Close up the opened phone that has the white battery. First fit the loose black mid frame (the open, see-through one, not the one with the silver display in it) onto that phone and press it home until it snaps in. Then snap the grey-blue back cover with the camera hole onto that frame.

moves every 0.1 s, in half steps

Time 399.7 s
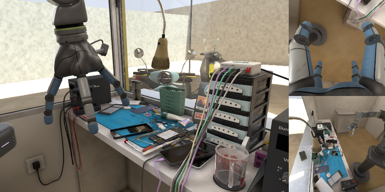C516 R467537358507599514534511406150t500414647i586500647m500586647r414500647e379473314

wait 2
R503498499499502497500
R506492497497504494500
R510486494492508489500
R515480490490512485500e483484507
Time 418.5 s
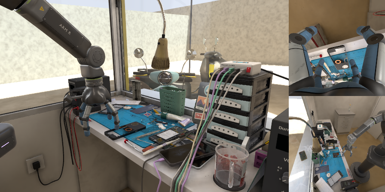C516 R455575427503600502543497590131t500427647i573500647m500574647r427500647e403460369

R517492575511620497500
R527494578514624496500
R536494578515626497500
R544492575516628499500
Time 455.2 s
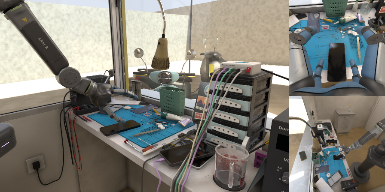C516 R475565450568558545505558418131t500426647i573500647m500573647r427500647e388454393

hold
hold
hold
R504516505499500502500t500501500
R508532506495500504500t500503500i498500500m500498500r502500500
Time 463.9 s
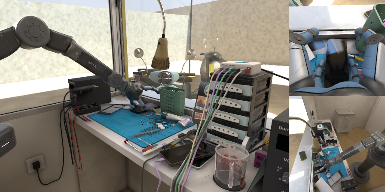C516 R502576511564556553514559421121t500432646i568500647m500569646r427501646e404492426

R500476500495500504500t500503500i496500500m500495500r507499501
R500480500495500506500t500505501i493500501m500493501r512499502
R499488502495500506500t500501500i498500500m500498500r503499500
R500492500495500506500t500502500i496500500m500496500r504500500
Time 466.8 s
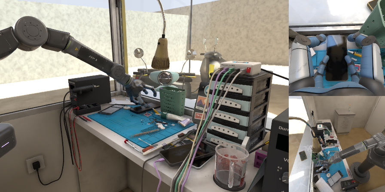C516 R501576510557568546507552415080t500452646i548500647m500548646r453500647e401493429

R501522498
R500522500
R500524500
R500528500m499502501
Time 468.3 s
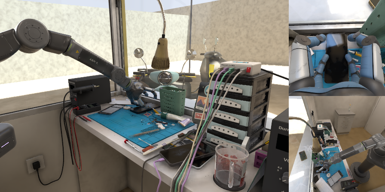C516 R501579510557568547507552415075t500452646i548500647m505543646r457496646e402495430

R496526498m489518501r482511502
R496520498m488519501r482512502
R497508496m488519501r481512501
R496496495t500499500i501500500m487519500r480512500
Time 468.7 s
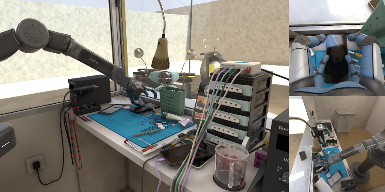C516 R501578510557568547508552415078t500452646i548500647m502546647r454499647e402494430

R494486495m488519500r480511500
R490480493t500497500i502500500m491518499r481509499
R489480492500500500500t500497500i503500500m494516499r484506499
R487484491t500495500i505500500m494513498r487505498
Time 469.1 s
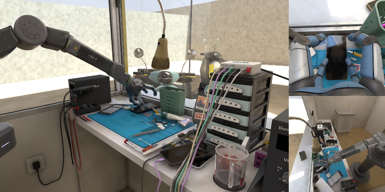C516 R500575509557568546507552415095t500450646i550500647m492561647r439507647e401491429

R488486489501500498500m497508498r492500498
R485488490501500498500t500495500i506500500m504504499r496498499
R486486488m508492501r504494500
R486486488501500498500t500495500i506500500m509492501r507493501
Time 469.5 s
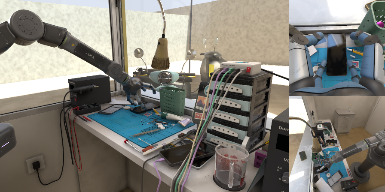C516 R498572508557567547508552415107t500444646i556500647m494567646r432507646e399487428

R484488487501500498500i504500500m506493501r508494501
R486486488t500495500i505500500m503499500r503496501
R486488488501500498500
R486488488501500498500t500496500i504500500m501503500r498499500
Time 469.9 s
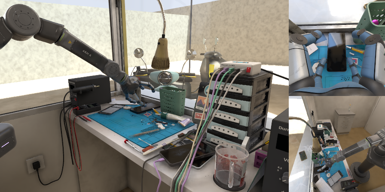C516 R496570506558566547508553415106t500439646i561500647m499561646r438500647e398483426

R486488488t500496500i504500500m501503500r497500500
R484488487501500498500t500498500i502500500r498500500
R484488487501500498500t500496500i504500500m500504500r496500500
R485490490t500499500i502500500m500502500r498500500
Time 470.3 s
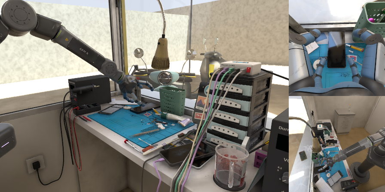C516 R493569504559566547509553416113t500435647i564500647m500565647r436500647e396480424

R486488488503500499500t500495500i505500500m500505500r495500500
R488490489503500499500t500499500i502500500m500502500r498500500
R489490490t500496500i504500500m500504500r496500500
R492492494501500498500i503500500
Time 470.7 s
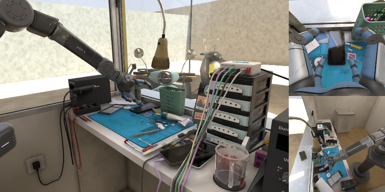C516 R491567502559565548509554416120t500432647i568500647m500568647r432500647e395477422

hold
hold
hold
hold
R500514500
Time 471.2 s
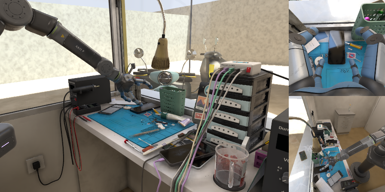C516 R491566502559564548509554416124t500430647i570500647m500570647r430500647e395476422

R500530500t500501500i499500500m500499500r501500500
R500548500
R500556500t500502500i498500500
R500552500t500504500i496500500m500496500r504500500
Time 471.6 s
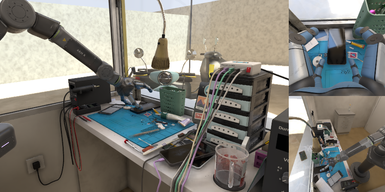C516 R491572502559564548509554416123t500431647i569500647m500569647r431500647e397479423

R500540500t500502500i499500500m500498500r501500500
R498526499i498500500m500498500r502500500
R498516499t500504501i492500501m500492501r507500501
R496510498t500503500i497500500m500497500r504500500
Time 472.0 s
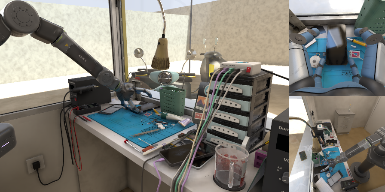C516 R491577502560564548509554416116t500434647i565500647m500566647r434500647e399481424

R496508498t500502500i497500500m500496500r503500500
R497506496t500504500i493500500m500492500r507500500
R497506496
R497506496t500506500i491500500m499490500r510501500
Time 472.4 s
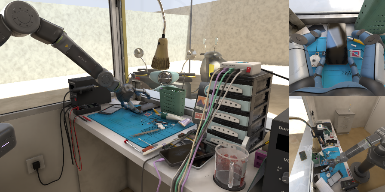C516 R490578501559564548509554416105t500439647i558500647m502560647r439498647e399481424

R496504498i493500500m498491500r509502500
Rt500503500r509503500
Rt500498500i507500500m497503500r499504500
Rm496503499r498505499
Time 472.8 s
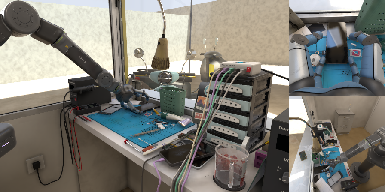C516 R490579501559564548509554416100t500442647i554500647m503559647r441496647e399481423

Ri507500499m495503499
Rm495502499r499505499
Rm495501500r500505500
hold
R498496499m495500500r501505500
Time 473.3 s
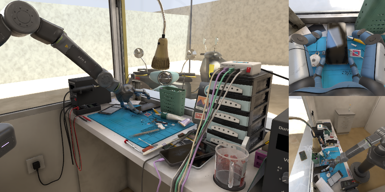C516 R490579501560564548509554417106t500440647i560500646m501562646r438499646e399481424

R500488500
R502468501502500496500m495499500r502505500
R505448503505500494500
R508430506508500489500m497496500r504503500e484470487
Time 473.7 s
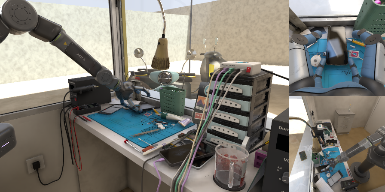C516 R490574501561562549511555417108t500440647i560500646m499564646r436502646e398479423

R510424507511500488500r505502500e482470486
R510432507510500489500m498495501r506502501
R506448505507500490500m498494501r507501501
R504466505m498493501
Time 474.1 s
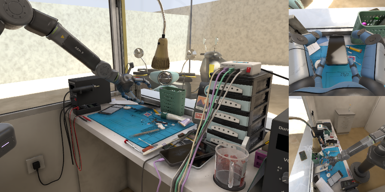C516 R492563503564556552514559420108t500440647i561500646m499564647r437501647e396475421

Rr508501500
Rm498493500
Rm498493500r508502500
Rm498492500r508502500
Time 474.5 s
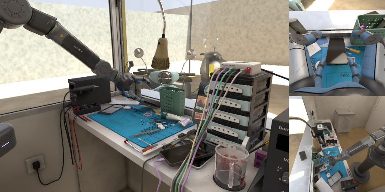C516 R492562503565555552515559420106t500440647i561500646m500562647r438500647e395475421

Rr508502500
Rm498492500
Rr509502500
R500498500m497492500
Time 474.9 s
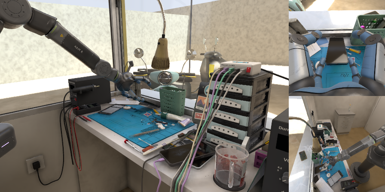C516 R492562503565555552515559420105t500440647i561500646m501561647r439499647e395475421

R505490503499500502500
R511476508r508503500
R522452518497500505500r508504500
R533432528496500507500m496492499
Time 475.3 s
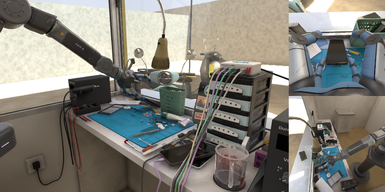C516 R494558504564557552514558420105t500440647i561500646m501561647r439499647e395475421

R542414536492500511500
R545406535485498515500m495492499r509504500
R534410522477492513500m495492500
R519420503469484507500r509505500
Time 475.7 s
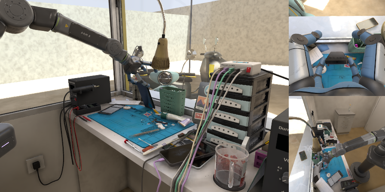C516 R500544509559565548511552415105t500440647i561500646m501561646r439499647e395478424

R496442473461470493500
R477462445454456480500
R462480421451446469500
R450492410450438462500m495491500r509506500
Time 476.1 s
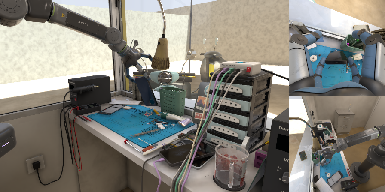C516 R497539501555571544536528411105t500440647i561500646m500561646r439499647e394472419

R445500403449436460500
R443502398447434459500
R442506395445434458500r510506500
R446508392445434458500
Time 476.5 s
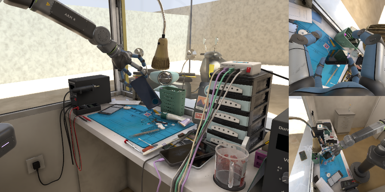C516 R488539484556570544568492427105t500440647i561500646m500561646r439499647e389460406

R462514396445434458500
R481518404444434459500m495490500r510507499
R506522415443432459500r510507500
R527526424444430457500
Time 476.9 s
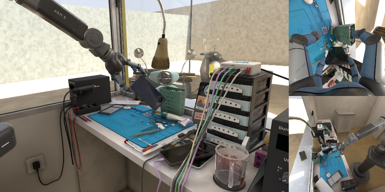C516 R486542469556571543583457463105t500440647i561500646m500561646r439499646e387454394

R545528427442428456500
R556530428442428456500r510508500
R563528427442428456500
R567528424442430456500
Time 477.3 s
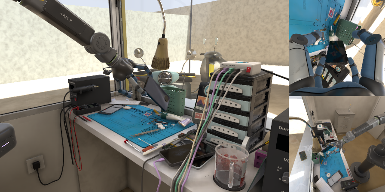C516 R494547458556571543574434512104t500440647i561500646m501560646r439499646e395456385

R571526420443430454500
R574524419443428454500m493491501
R580520418444428457500r511509500
R584518418444430457500m493491500
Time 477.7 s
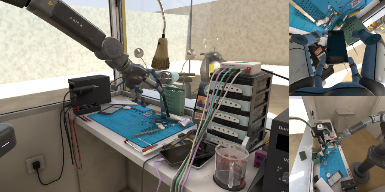C516 R506551446556571542544431558104t500440647i561500646m501560647r439499647e405461373

R584514418445432458500e560564407
R581512423449436460500m492491499e555566413
R568506439459448467500e543560428
R551504455470462475500r511510499
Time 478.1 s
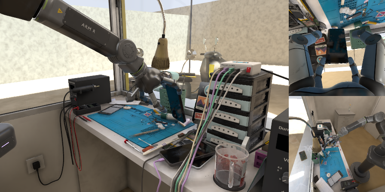C516 R518553434556571542507445583104t500440647i561500646m501560647r439499647e414471360

R530500473482478484500
Rm491491499
hold
hold
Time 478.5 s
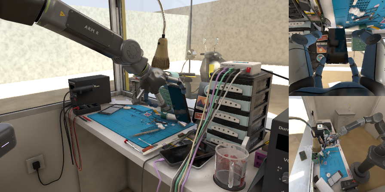C516 R521553432557571542498450587105t500440647i561500646m501561646r440500646e416475356

R500500500500500500500m490490499r510510499
hold
hold
Rr509510500
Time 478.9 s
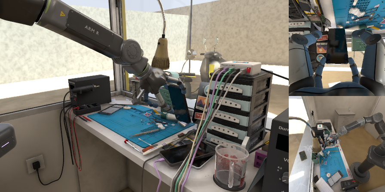C516 R521553432557571542498450587106t500440647i561500646m501562646r440500646e416475356

Rm490489500
hold
hold
hold
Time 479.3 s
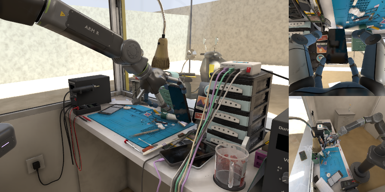C516 R521553432557571542498450587106t500440647i561500646m500562646r439500647e416475356

Rm490488499r511509499
hold
hold
hold
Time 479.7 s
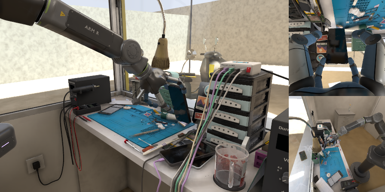C516 R521553432557571542498450587105t500440647i561500646m500561646r439500647e416475356

hold
R498504499m490488500
R496510498r512509499
R492520494
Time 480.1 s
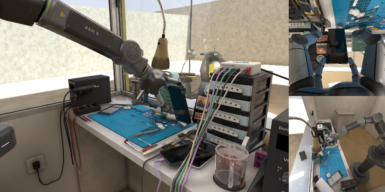C516 R521554432557571542498450587105t500440647i561500646m500561647r439500646e416475356

R485530490
R474534480m490487499
R463536471
R452534463
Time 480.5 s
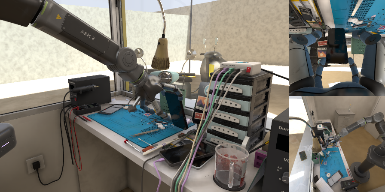C516 R517559429557571542498450587105t500440647i561500646m500561647r439500646e415474356

R443534459
R440536455498500504500m489487499
R440540455495500506500
R442544456489500517500r513509500
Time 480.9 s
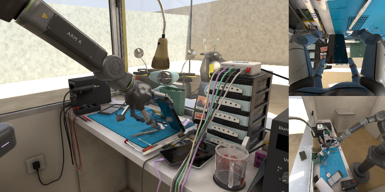C516 R507565421556572541499451587106t500440647i561500646m499562646r438500646e410469354

R444546459482500526500m491486500
R449548464471500539500
R453550469462500550500m492485500r514509500
R462552473459500557500
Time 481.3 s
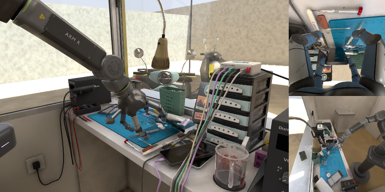C516 R499573415540587529508465593106t500440647i561500646m499562647r438500647e410470351

R468552479458500559500r515509499
R474550484459498556500m492485499
R481550490465498549500r515509499e556552570
R485552494470500541500r515509499e541536594
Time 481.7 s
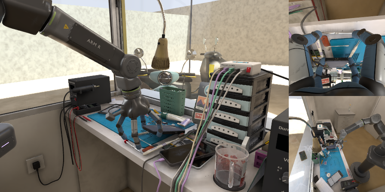C516 R494581411512599510514489598105t500440647i561500646m500561647r438500647e418478357

R492542498477500531500e524516612
R496530500484500521500m492485499e508502610
R500516500489500512500t500496500i503500501m492488500r512510500e497496596
Rt500491500i509500501m492495501r506510501e495494565
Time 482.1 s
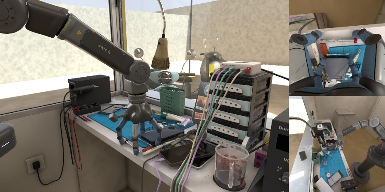C516 R493587411500600501515499599108t500438647i563500647m499561647r438500647e421479374

R502502501t500488499i512500500m492500501r500510501
Rm492502501r499509501
Rt500496500m494502501r499507501
Rm495503500r499505500
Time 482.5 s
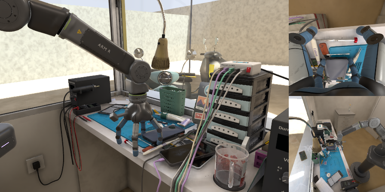C516 R493586411500600500515500599122t500427646i572500647m497566648r433505648e420479378

Rm496504500r499505500
Rm497504499r499504499
Rm498505499r499503499
Rm498505499r499501499
